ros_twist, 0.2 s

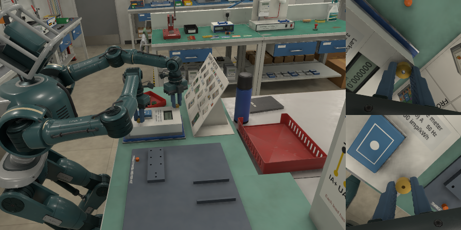R 421 -1 109, 0 0 -100, 75 -66 0, 23. L 614 116 96, 1 0 -100, 92 40 1, 23. Base. Camera 418 -1020 710, 13 85 -51, 98 -18 -5

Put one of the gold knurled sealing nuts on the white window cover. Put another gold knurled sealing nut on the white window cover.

right_twist: {linear: {x: 0.001, y: 0.010, z: 0.000}, angular: {x: 0.00, y: 0.00, z: 0.00}}
right_gripper: {position: 0.000}
left_twist: {linear: {x: 0.000, y: 0.000, z: 0.000}, angular: {x: 0.00, y: 0.00, z: 0.00}}
left_gripper: {position: 0.000}
cmd_vel: {linear: {x: 0.000, y: 0.000}, angular: {z: 0.00}}
